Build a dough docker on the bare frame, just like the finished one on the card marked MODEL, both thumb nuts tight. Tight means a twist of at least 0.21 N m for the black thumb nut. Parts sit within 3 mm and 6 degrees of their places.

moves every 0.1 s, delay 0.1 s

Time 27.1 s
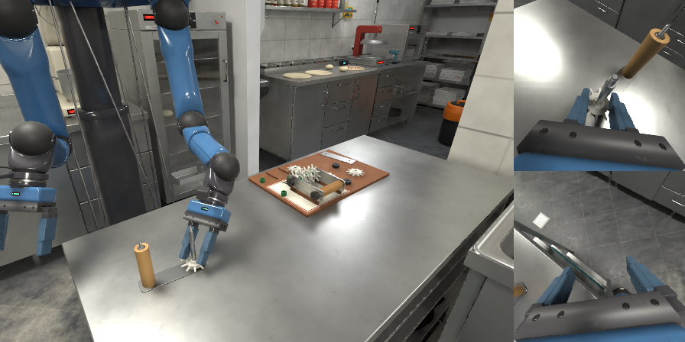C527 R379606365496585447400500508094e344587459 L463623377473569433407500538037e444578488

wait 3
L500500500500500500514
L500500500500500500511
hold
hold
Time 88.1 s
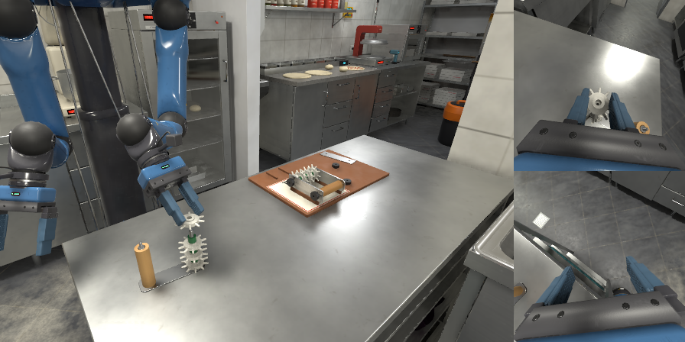C527 R379606365496585447400500508094e344587459 L465594378558566451436500424037e429578483

L500509499
L500511500
L500512501
L500512501
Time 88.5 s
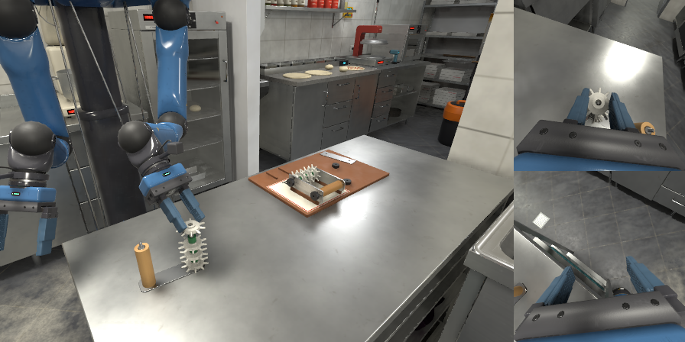C527 R379606365496585447400500508094e344587459 L466598378558566452436500423037e429578484

L500511500
L500506500
hold
hold
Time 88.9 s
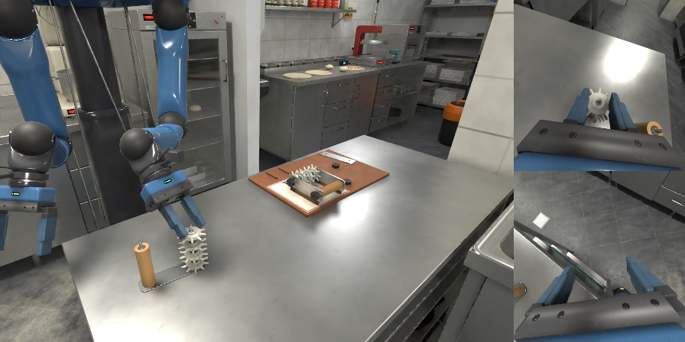C527 R379606365496585447400500508094e344587459 L466602378558566452436500424037e429579485

L499500500500500500514
L500500500500500500511
hold
hold
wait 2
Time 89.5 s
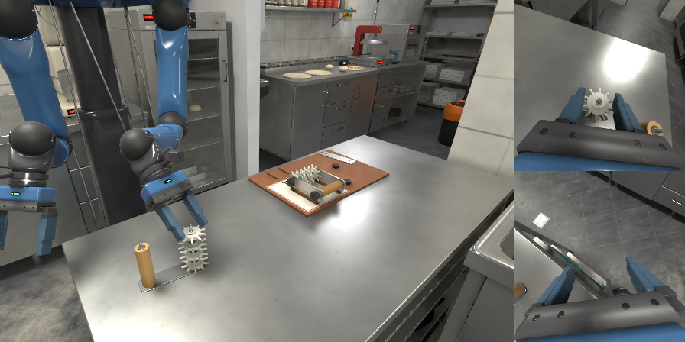C527 R379606365496585447400500508094e344587459 L466602378558566452436500424051e429579485

hold
hold
L497492504500500500506
L496484509499499501500
L501478521497495506500
